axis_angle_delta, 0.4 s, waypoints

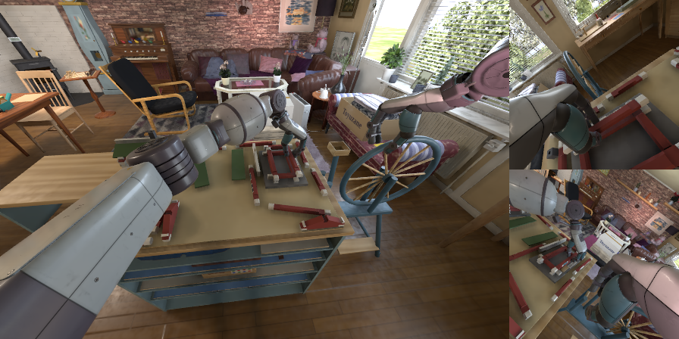R 600 -420 1133, 0 0 -100, 98 18 0, 30, tips 21 33 153, 29 83 154, 5 83 154. L 835 -242 934, 0 7 -100, 1 100 7, 15, tips 21 -41 153, 30 -76 154, 5 -76 155. Base. Head -6 42. Camera 213 -8 1415, 74 -8 -67, -11 -99 0

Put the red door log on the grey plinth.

right position: -0.1 0.0 -0.1; rotation: 0.14 -0.59 0.79 0.3; gripper: 3.1; thumb: 0.0 -0.1 0.0; index: 0.0 -0.1 0.0; middle: 0.0 0.0 0.0
left position: 0.0 0.1 -0.4; rotation: 0.01 -0.05 -1.00 1.0; gripper: 0.0; thumb: 0.1 -1.7 -0.6; index: -0.1 1.1 -0.3; middle: 0.0 0.7 -0.3
base: 0.0 0.0 0.0
head: -0.2 -0.1
